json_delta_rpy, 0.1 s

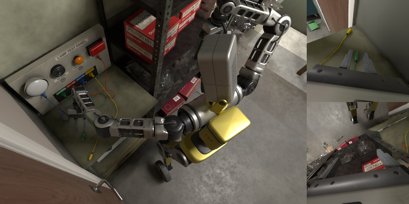R 301 -144 419, 2 2 -100, 0 100 2, 110. L 358 580 68, -66 40 -64, 52 86 0, 32. Base. Camera -114 488 1094, 36 -30 -89, -54 -84 7

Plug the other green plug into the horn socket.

{"left": {"position": {"x": -0.6, "y": 0.5, "z": -1.3}}}
